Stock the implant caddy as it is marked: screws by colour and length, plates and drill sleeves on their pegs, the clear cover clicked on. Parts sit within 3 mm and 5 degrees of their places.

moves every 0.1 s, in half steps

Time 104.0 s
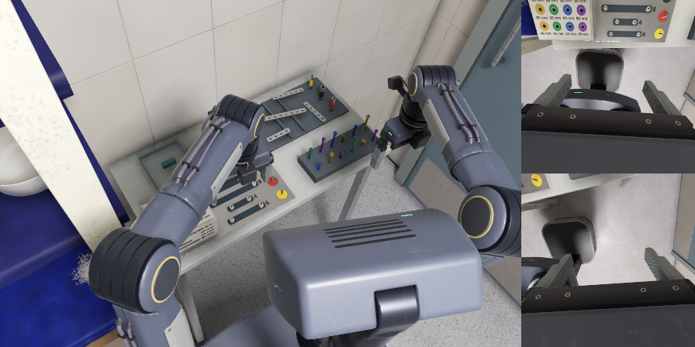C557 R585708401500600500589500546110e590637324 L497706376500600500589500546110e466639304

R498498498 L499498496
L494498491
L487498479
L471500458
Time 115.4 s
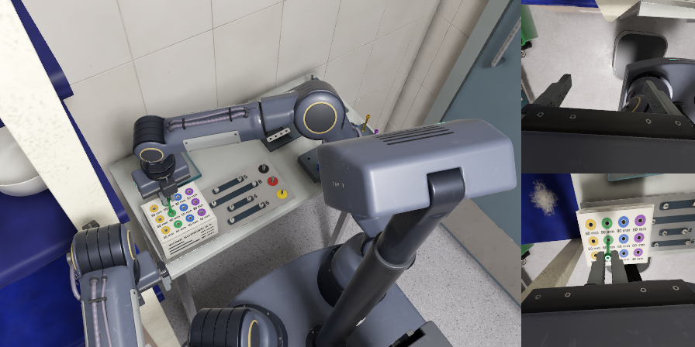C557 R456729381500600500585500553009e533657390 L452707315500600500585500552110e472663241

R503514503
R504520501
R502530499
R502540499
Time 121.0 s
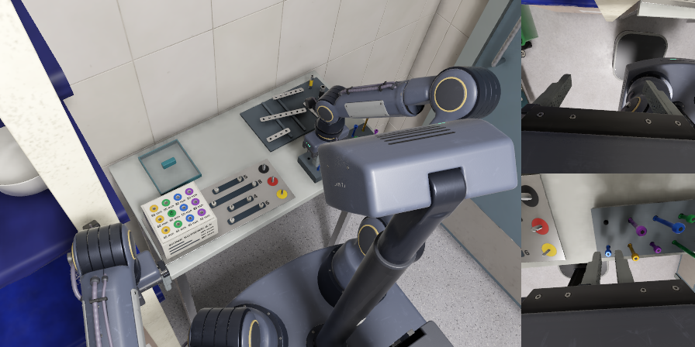C557 R551755427500600499584500554020e596643390 L452707315500600500585500552110e472663241

R500522498
R500512498
hold
hold
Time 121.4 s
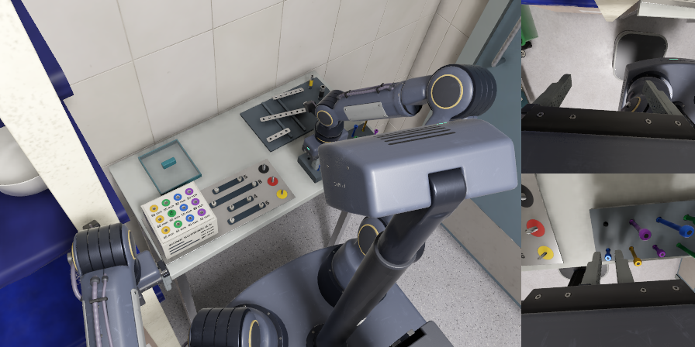C557 R551757427500600500584500554020e595645392 L452707315500600500585500552110e472663241

hold
R500498500500500500480
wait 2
R500500498
hold
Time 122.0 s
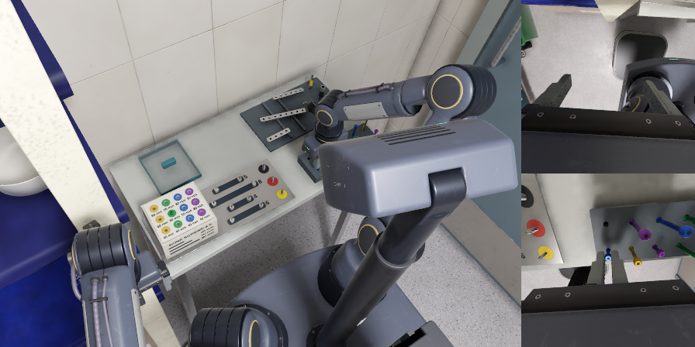C557 R551757427500600500584500554009e595645392 L452707315500600500585500552110e472663241

hold
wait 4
R502500499
hold
hold
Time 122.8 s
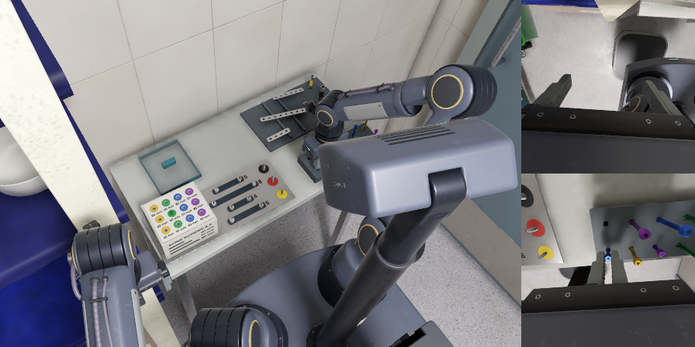C557 R551757427500600500584500554009e595645392 L452707315500600500585500552110e472663241

hold
R500488498
R500472498
R499450498
R493440496
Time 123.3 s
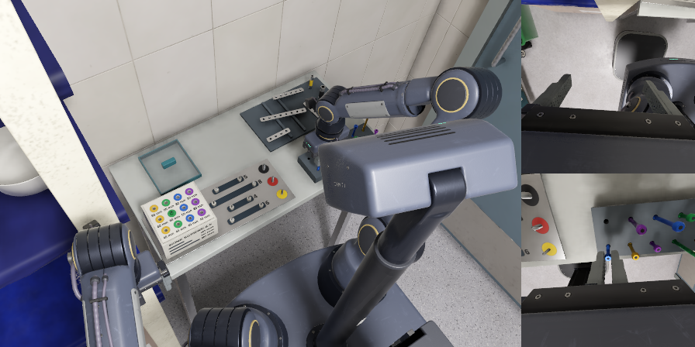C557 R551752427500600500584500554009e597643388 L452707315500600500585500552110e472663241

R473446483
R448464468
R419474453500502500500
R403480442
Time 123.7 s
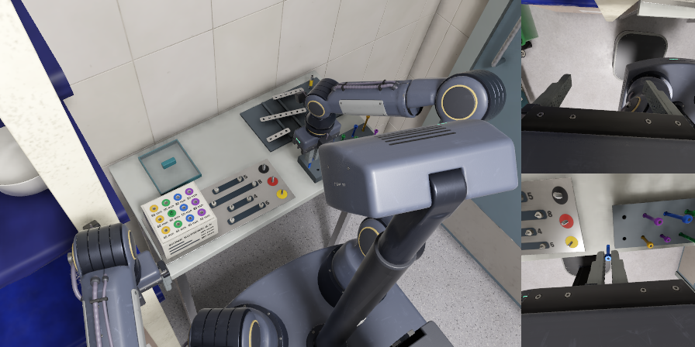C557 R541743421500600500584500554009e595642386 L452707315500600500585500552110e472663241

R393480436
R391482435
R391480435
R393482436
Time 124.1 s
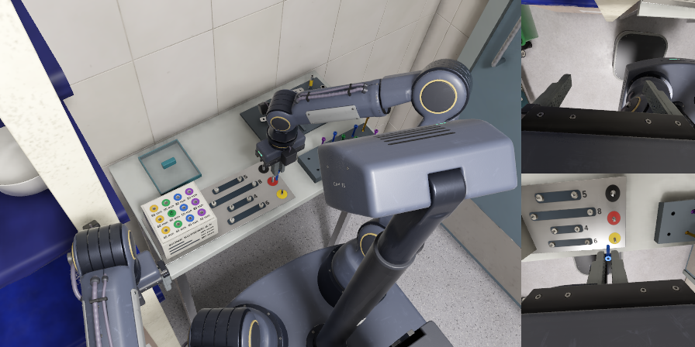C557 R518739408501600500585499553009e584643392 L452707315500600500585500552110e472663241

R391480433
R394482436
R391480435e412516513
R393482436500502502500e410520506
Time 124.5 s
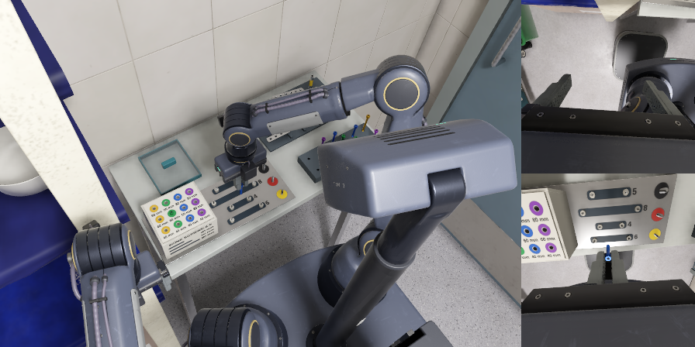C557 R495735395501600500585499553009e566645395 L452707315500600500585500552110e472663241

R394482436e406522497
R400484438
R414488447
R434496459
